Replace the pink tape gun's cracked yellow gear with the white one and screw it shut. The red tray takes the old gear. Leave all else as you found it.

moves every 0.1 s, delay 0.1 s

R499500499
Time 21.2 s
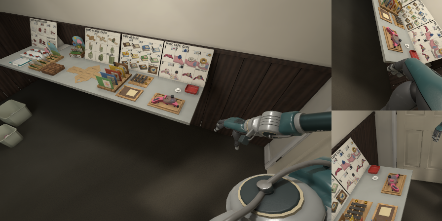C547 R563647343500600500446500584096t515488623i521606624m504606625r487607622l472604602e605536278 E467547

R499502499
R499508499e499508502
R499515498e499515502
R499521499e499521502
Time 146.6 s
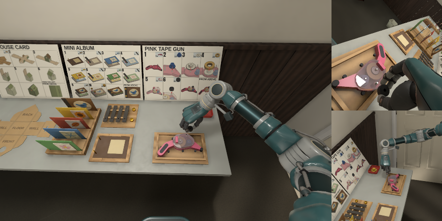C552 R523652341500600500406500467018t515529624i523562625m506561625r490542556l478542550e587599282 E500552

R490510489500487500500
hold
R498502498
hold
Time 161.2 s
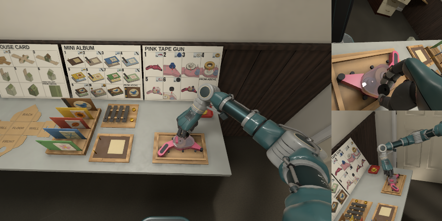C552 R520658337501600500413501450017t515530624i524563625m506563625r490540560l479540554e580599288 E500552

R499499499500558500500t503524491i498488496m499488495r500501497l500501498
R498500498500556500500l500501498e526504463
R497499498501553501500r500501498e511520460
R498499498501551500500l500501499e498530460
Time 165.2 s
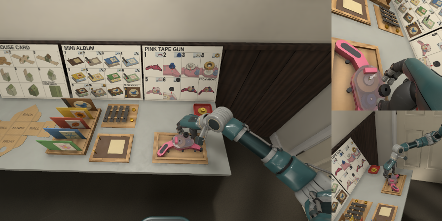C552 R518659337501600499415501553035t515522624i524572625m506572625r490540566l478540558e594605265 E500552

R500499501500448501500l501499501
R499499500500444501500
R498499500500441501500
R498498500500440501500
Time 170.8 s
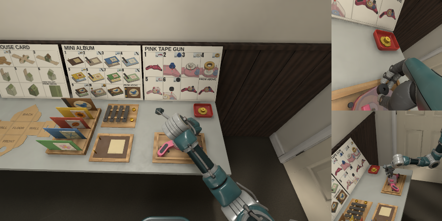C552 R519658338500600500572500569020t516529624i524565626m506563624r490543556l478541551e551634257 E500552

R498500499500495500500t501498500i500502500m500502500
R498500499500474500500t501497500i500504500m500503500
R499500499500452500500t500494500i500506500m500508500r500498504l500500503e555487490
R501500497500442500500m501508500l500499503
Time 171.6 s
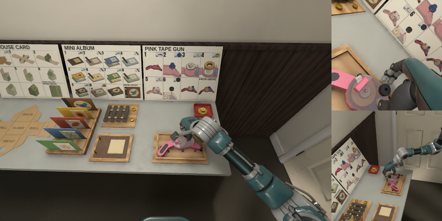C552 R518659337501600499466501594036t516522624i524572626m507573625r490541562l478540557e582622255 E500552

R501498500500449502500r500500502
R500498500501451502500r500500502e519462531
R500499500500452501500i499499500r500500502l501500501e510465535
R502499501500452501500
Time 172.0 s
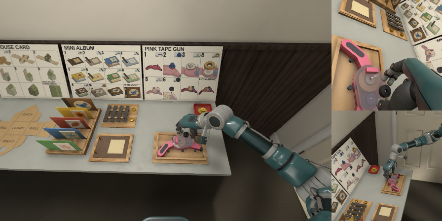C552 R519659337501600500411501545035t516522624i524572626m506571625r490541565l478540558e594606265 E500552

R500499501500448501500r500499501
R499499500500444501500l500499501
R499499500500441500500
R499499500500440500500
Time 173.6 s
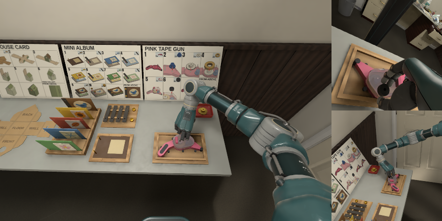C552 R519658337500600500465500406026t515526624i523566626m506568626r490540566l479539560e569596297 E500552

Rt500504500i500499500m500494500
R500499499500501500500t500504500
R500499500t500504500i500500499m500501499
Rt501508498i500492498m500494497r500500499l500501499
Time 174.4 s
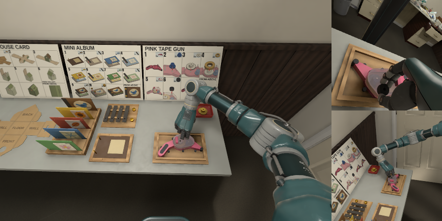C552 R519658338500600500457500410018t515531624i524563626m507563625r490540563l479539557e570596297 E500552

R500500499500559499500t502523491i497486495m499487494r500500497e540509466
R500499499501561500500r500500497l500500498
R500499498501560500500t504522492r500500497l500500498
R499499499500558500500l500501498
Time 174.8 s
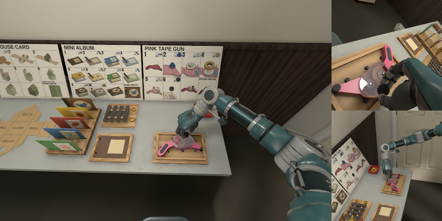C552 R519658337501600500404501472017t514531624i524563626m506563625r490540560l479539554e584600284 E500552

R498499499500556501500e524505463
R497499498501554501500t504523491m500488495r500501498l500501499e510520459
R497499498501551500500e497530461
R497499498500550500500
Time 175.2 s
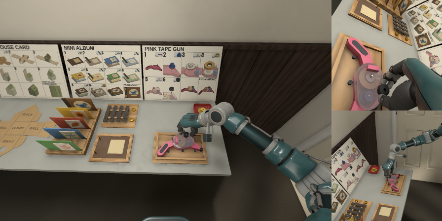C552 R519659337500600499414501550017t514531624i524562625m506562625r491540558l479540552e594604267 E500552

R498500499500550500500r499501499l500501499e483529476
R497500499500553499500
R497500499500558499500
R497500500500560499500r500502499l500501499
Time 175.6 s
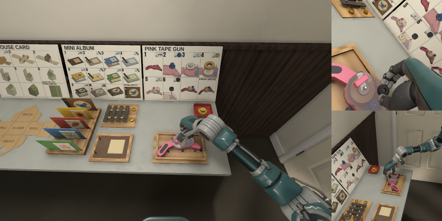C552 R519658338499600499473501596017t514530624i524562625m506562625r490541557l478541551e586618256 E500552

R497500500500561499500
R497500500499561499500
R497500500499555499500
R497499499499533499500
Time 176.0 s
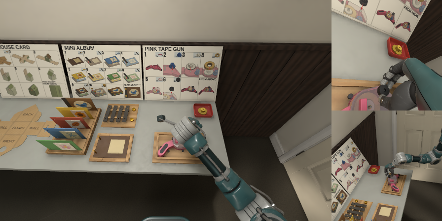C552 R519658338498600500558501582017t513530624i523561625m506562625r490543556l478542551e560632255 E500552

hold
R498500499
Rt507524491
hold
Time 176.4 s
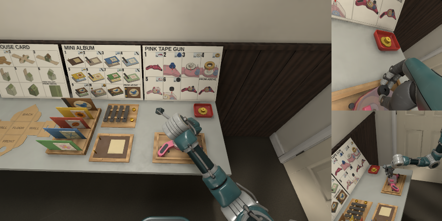C552 R519658338499600500572500569017t513530624i523561625m506562625r490543556l478542550e551634257 E500552

R497500499500500500500t504516495i499492497m500493497
Rt500504499i500498499m500498499
Rt499499500i500501500m500501500
R498500500500499500500t500498500i499501500m500501500
Rt500498500i499502500m500502500
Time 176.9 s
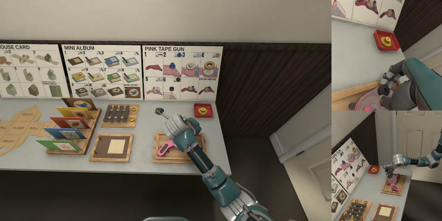C552 R519658338499600500572500569019t512529624i524563625m506564625r490543556l478542550e550634257 E500552

Rt501498500i500502500m500502500
R498499499499491500500t501494500i500507500m500507500r500499502l500499501e512497500
R499500498500469500500t502495500m501507499r500497503l501498505
R501500498500450500500i500505500r500498506l500498504
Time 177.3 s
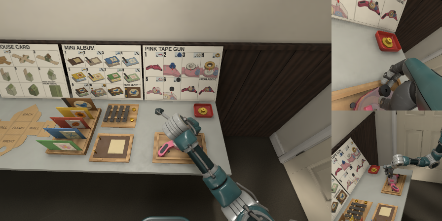C552 R519658338499600500568501573026t513526624i523566625m505567625r490543556l478542551e552634257 E500552

R501500497500441500500m501502500r500499504l501498506e567476493
R500499498500439501500t501499501m500500501
R500499499500439501500m500499501r500500502l501500504
R500498499500441501500r500500502l500500502
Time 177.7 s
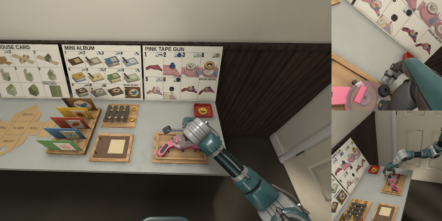C552 R519659338501600499495501600034t514522624i523571625m506573625r490540561l479539557e577625255 E500552

R501498499501446502500r500500502
R500498500500450502500r500500502l500500501
R500499500500451502500r500500502e517462533
R500499501500452502500r500500502e507467535
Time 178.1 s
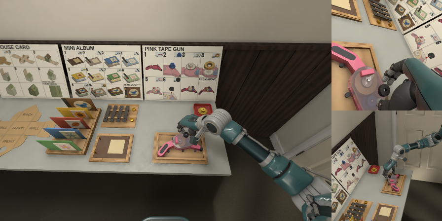C552 R519659337501600499424501565035t515522625i523571625m506572625r490540564l478539559e592609262 E500552

R502499501500451501500
R499499500500447501500
R499499500500444501500
R499499500500441501500
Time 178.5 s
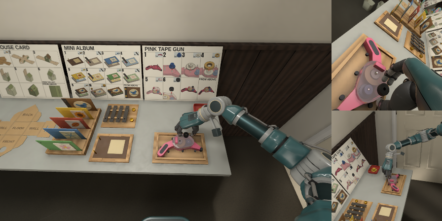C552 R519659338501600500400501496035t515522625i523571625m506571625r490540566l478539560e590601277 E500552

R498499499500439500500
R498499499500439499500
R498498499500445499500e462487533
R499498500499467499500
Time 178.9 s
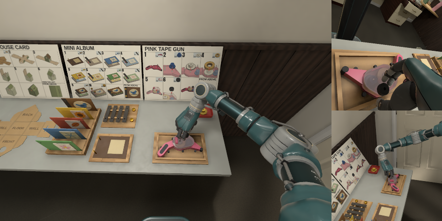C552 R519659337500600501439500420034t515522625i523571625m506571625r490540566l478539560e575598292 E500552

R500499500499488499500
R501500499
hold
hold
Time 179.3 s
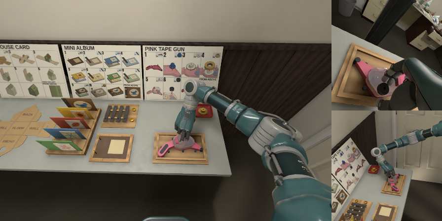C552 R519659338500600500466500406034t515522625i523571625m506571625r490540566l478539560e569596297 E500552

Rt500502500m500499500
Rt500506500i500496500m500495500
R499499498500501500500
Rt500506500i500495500m500495500
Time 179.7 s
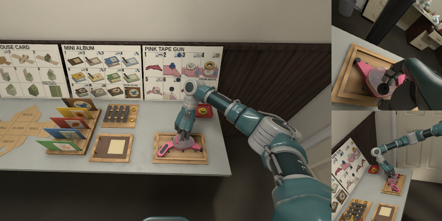C552 R519659338500600500466500406031t515524625i523570625m506570625r490540566l478539560e569596298 E500552

R500500498t500506500i500495500m500495500
Rt500505500i500495500m500495500
R500500499500501500500t500502500i500501500m500499500
Rt501510497i499496499m500496498r500500499l500500499
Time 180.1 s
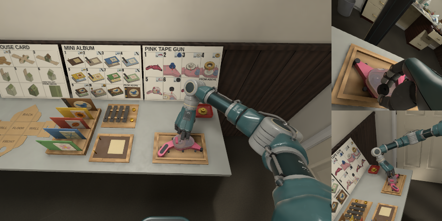C552 R519659337500600500465500406020t515529625i524565626m506564626r490540566l478539560e569596297 E500552

R499500499t502519493i499491497m499491496r500500497l501500497
R499500499501501500500t503526490i498486496m499487494
R499499499501505500500r500500497
R499499498500522499500r500500497l501500497
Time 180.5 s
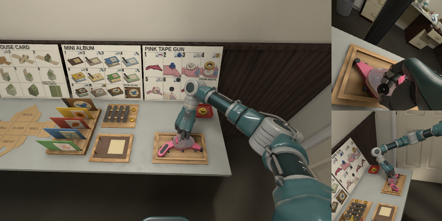C552 R520659337500600500463500407017t515532624i524565625m506564625r490540563l479539557e570596297 E500552

R499499498500541499500m500488495
R500499498500550500500r500500497
R500499498500552500500r500500497l500500498e536506468
R500499499500552500500
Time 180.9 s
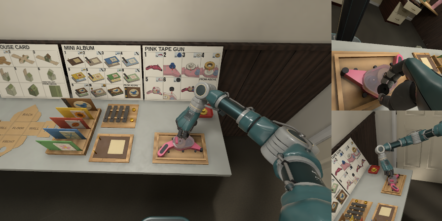C552 R519659337501600500423501436017t515532624i523565625m506563625r490540560l479539555e579599289 E500552

R499499499500552500500
R499499498501552500500r499501498l500501498
R498499498501549500500
R498499499501531501500e512504479
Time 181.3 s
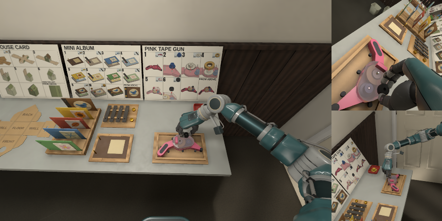C552 R519659337501600499400501508017t515532624i523565625m506563625r490540558l479540553e592600275 E500552

Rr500502499l500501499
R498499499
hold
R498499499500501500500
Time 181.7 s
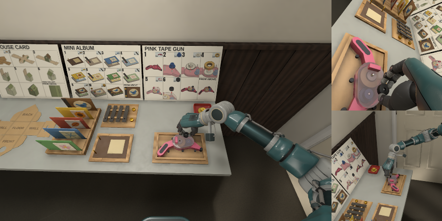C552 R519658337500600500406500534017t515532624i523564625m506563625r490542556l478541551e595601269 E500552

R498499499500508500500
R498499499500515500500
R499499498500518500500
R498499499500518500500
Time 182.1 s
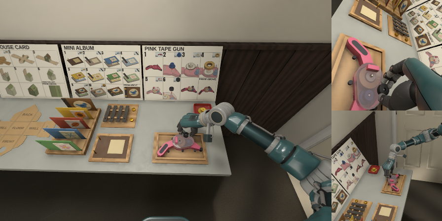C552 R519658337500600499410500544017t515531624i523564625m506563625r490542556l478541551e596602268 E500552

R498499499500518499500
R498499499500518499500
R498499499500518500500
R498499499500518500500
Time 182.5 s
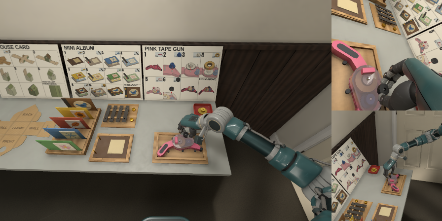C552 R519658337500600499425501567017t515531624i523564625m506563625r490542556l478541551e596604265 E500552

R498499499500518499500
R498499499500519499500
R498499499501519500500
R499499499501518500500
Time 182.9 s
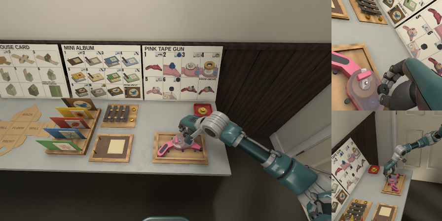C552 R519658337500600499446501584017t514531624i523564625m506563625r490542556l478541551e594608262 E500552

R499499499500518499500
R498499499500519499500
R498499499500519499500
R499500499500518500500
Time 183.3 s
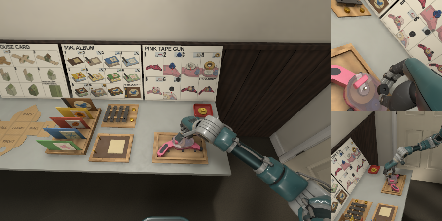C552 R519658337499600500471500596017t513532624i523564625m506563625r490542556l478541551e589614259 E500552

R499500500500518500500t507525490r500501500l500501500
R499499500500518499500
R498499499500514499500t509525491
R498499499500509499500
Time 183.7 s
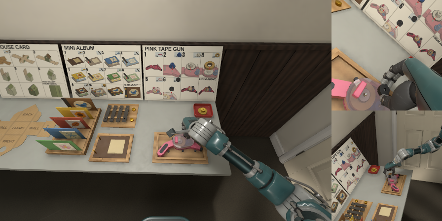C552 R519658337499600500497500600017t511532624i523563625m506564625r490543556l478542551e583620258 E500552

R499500499500497500500t511525491
hold
hold
hold
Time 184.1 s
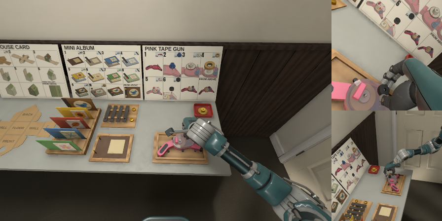C552 R519658337499600500499500600017t512531624i523563625m506564625r490543556l478542551e582620258 E500552

Rt511526490i498488496
R499499499t507516495i499493497m499492497
Rt501503500i500499500m500499500
Rt500499500i500501500m500501500
Rt500499500i500502500m500502500
Rt501499500i500502500m500502500
Rt501498500i500503500m500502500
Rt502492500i500507500m500507500r500498502l500499502
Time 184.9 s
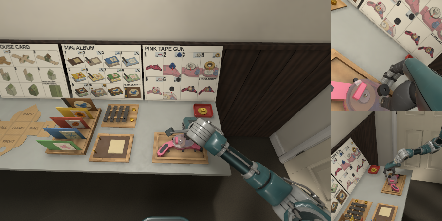C552 R519658337499600500499500600023t511529624i524566625m506567626r490543556l478542551e583620258 E500552

Rt503491500m500506500r500497504
Rt503494500r500498507l501498505
Rl501499503
Rr500500504l501498504
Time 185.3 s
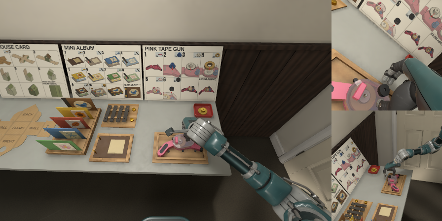C552 R519658337499600500499500600037t514521625i524572625m506573626r490540561l478540555e583620258 E500552

Rr500500502l501498503
Rr500500502
Rr500500502l500500502
R499493499
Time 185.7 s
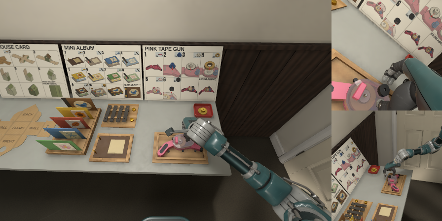C552 R519658337499600500499500600037t514520624i524572625m506573626r490540565l479538558e583620258 E500552

R499477499500501500500
R500463497500502500500
R503459491500503499500
R506461483500504499500
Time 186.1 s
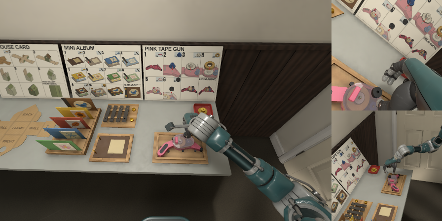C552 R519647336499600500501500600037t514521624i524572625m506573626r490540566l479539559e583619260 E500552

R509465475500504499500
R512472469499504499500e516491493
R513479466499504499500e517491488
R511486471499503499500e514493487
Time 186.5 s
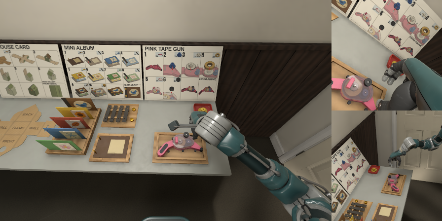C552 R524634325500600500507500600037t514521624i524572625m506573626r490540566l479539559e587616259 E500552

R505493483e508496492
R500499495500501500500e503498498
hold
R499500499
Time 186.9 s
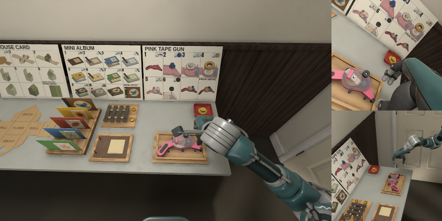C552 R526631320500600500510500600037t514521624i524572625m506573626r490540566l479539559e591614256 E500552

hold
hold
hold
hold
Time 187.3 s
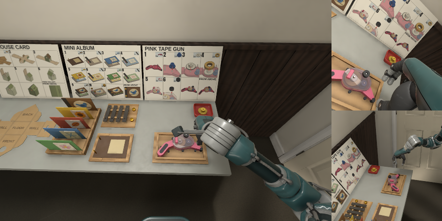C552 R526631320500600500510500600037t514521624i524572625m506573626r490540566l479539559e591614256 E500552

hold
hold
hold
hold
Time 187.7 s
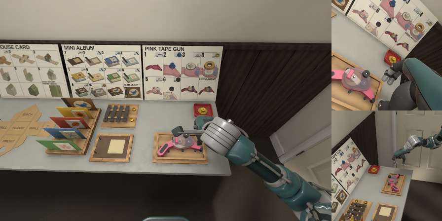C552 R526631320500600500510500600037t514521624i524572625m506573626r490540566l479539559e591614256 E500552

hold
hold
hold
hold
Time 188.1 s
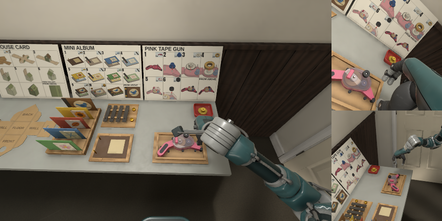C552 R526631320500600500510500600037t514521624i524572625m506573626r490540566l479539559e591614256 E500552

done
